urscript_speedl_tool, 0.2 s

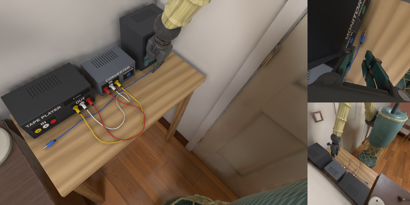R 51 595 574, -12 97 22, 76 23 -61, 30. Camera 679, 8 84 54, 100 -9 0

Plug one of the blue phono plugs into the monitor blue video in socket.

speedl(in_tool([0.039, -0.016, 0.049, -0.20, -0.06, 0.35]), a=5)
rq_move(186)
